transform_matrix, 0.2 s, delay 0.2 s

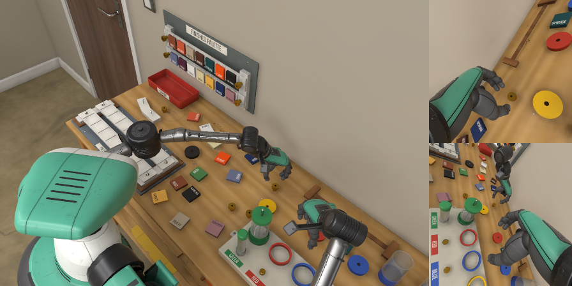R 500 -356 229, 0 0 -100, 64 77 0, 68, tips 15 5 125, 23 89 125, 7 88 125, -10 40 66, -22 39 60. L 673 -121 75, -2 1 -100, -87 49 2, 39, tips 15 -20 124, 23 -73 125, 6 -74 125, -10 -40 66, -22 -39 60. Base. Camera 26 -532 1042, 45 51 -73, 74 -67 -1
right matrix: -0.769 0.639 -0.002 0.500 0.639 0.769 0.001 -0.356 0.002 0.000 -1.000 0.229; gripper: 0.068; thumb: 0.015 0.005 0.125; index: 0.023 0.089 0.125; middle: 0.007 0.088 0.125; ring: -0.010 0.040 0.066; little: -0.022 0.039 0.060
left matrix: -0.489 -0.872 -0.017 0.673 -0.872 0.489 0.007 -0.121 0.002 0.019 -1.000 0.075; gripper: 0.039; thumb: 0.015 -0.020 0.124; index: 0.023 -0.073 0.125; middle: 0.006 -0.074 0.125; ring: -0.010 -0.040 0.066; little: -0.022 -0.039 0.060
base: 0.000 0.000 0.000

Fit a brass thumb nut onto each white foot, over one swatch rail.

right matrix: -0.769 0.639 -0.002 0.500 0.639 0.769 0.002 -0.355 0.003 0.000 -1.000 0.230; gripper: 0.069; middle: 0.007 0.089 0.125; little: -0.021 0.039 0.059
left matrix: -0.490 -0.871 0.002 0.678 -0.871 0.490 0.002 -0.128 -0.003 0.000 -1.000 0.062; gripper: 0.038; middle: 0.006 -0.073 0.126; ring: -0.010 -0.040 0.065; little: -0.021 -0.039 0.060
